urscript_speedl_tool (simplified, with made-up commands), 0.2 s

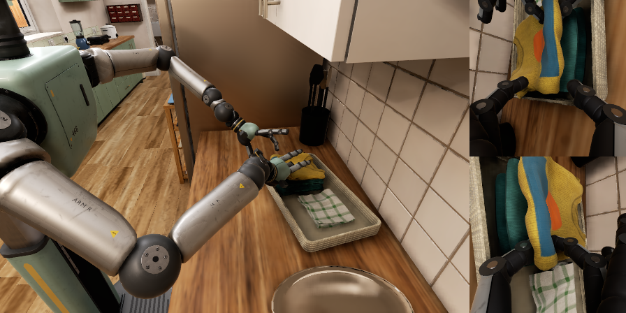R 159 536 695, 52 56 65, 65 -75 12, 5, tips 0 -14 144, 23 86 142, 0 8 145, -23 78 145. L 110 519 801, 71 57 -41, -66 74 -13, 47, tips 0 33 145, 23 -103 129, 0 -32 147, -23 -103 129. Base. Camera 1524, -2 55 84, 100 4 0

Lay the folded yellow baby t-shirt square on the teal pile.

right: speedl(in_tool([0.000, 0.000, 0.000, 0.00, 0.00, 0.00]), a=5)
right: rq_move(255)
right: set_thumb([0.000, 0.000, 0.000])
right: set_index([0.000, 0.000, 0.000])
right: set_middle([0.000, 0.000, 0.000])
right: set_ring([0.000, 0.000, 0.000])
left: speedl(in_tool([-0.002, -0.001, -0.008, 0.00, 0.00, 0.00]), a=5)
left: rq_move(154)
left: set_thumb([0.000, 0.000, 0.000])
left: set_index([0.000, 0.000, 0.000])
left: set_middle([0.000, 0.000, 0.000])
left: set_ring([0.000, 0.000, 0.000])
set_base([0.000, 0.000, 0.00])
